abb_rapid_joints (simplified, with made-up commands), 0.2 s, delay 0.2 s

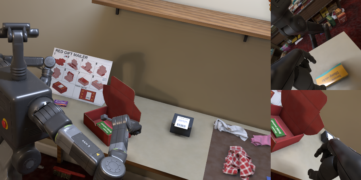R joints 25 76 -32 130 52 -49 32, 419 -269 152, 20 7 -98, 91 37 21, 23, tips 15 21 124, 15 73 125, 6 44 74, -10 40 66, -22 39 59. L joints 34 73 -40 108 109 -102 -110, 272 354 92, 0 0 -100, 78 62 0, 44, tips 15 -6 124, 15 -87 126, 6 -44 74, -10 -40 66, -21 -39 59. Torso joints 321. Base. Camera -495 -1154 1114, 63 61 -48, 74 -67 12
T_ROB_R: MoveAbsJ [25.4,76.4,-31.6,129.7,52.0,-48.6,32.3], v10, fine, tool0;
T_ROB_R: g_MoveTo 22.6;
T_ROB_R: Set_thumb [15.2,20.7,124.0];
T_ROB_R: Set_index [15.1,73.0,125.2];
T_ROB_R: Set_middle [6.2,43.5,74.4];
T_ROB_R: Set_ring [-9.8,40.2,65.7];
T_ROB_R: Set_little [-21.7,39.0,59.4];
T_ROB_L: MoveAbsJ [33.9,73.2,-40.2,107.7,109.2,-102.2,-110.2], v10, fine, tool0;
T_ROB_L: g_MoveTo 44.2;
T_ROB_L: Set_thumb [15.2,-6.3,124.5];
T_ROB_L: Set_index [15.3,-87.2,125.7];
T_ROB_L: Set_middle [6.4,-43.8,74.1];
T_ROB_L: Set_ring [-10.0,-40.2,65.9];
T_ROB_L: Set_little [-21.5,-38.7,59.3];
Set_torso [321.1];
Set_base [0.0,0.0,0.0];

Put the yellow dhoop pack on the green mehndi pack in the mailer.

T_ROB_R: g_MoveTo 22.7;
T_ROB_R: Set_thumb [15.3,20.5,124.1];
T_ROB_R: Set_index [15.0,73.0,125.2];
T_ROB_R: Set_middle [6.1,43.8,75.1];
T_ROB_R: Set_ring [-9.8,40.1,65.5];
T_ROB_R: Set_little [-21.5,39.0,59.4];
T_ROB_L: MoveAbsJ [31.9,72.0,-41.6,106.1,106.2,-100.8,-112.7], v40, fine, tool0;
T_ROB_L: Set_thumb [15.2,-5.9,124.5];
T_ROB_L: Set_index [15.3,-86.5,125.6];
T_ROB_L: Set_middle [6.4,-43.8,74.2];
T_ROB_L: Set_little [-21.2,-38.6,59.3];
Set_base [0.1,-0.1,0.0];
